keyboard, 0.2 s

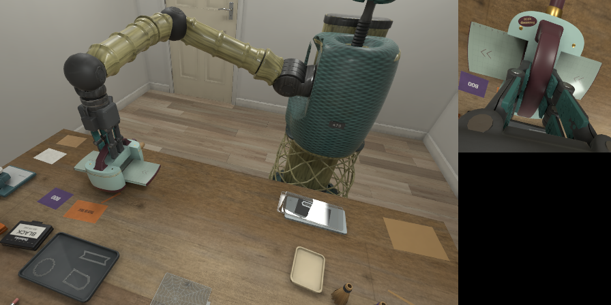R -329 452 563, 1 100 0, 97 -1 -24, 22. Camera 1370, 3 62 78, 100 -5 0

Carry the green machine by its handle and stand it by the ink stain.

> a35 f1 w21 x22
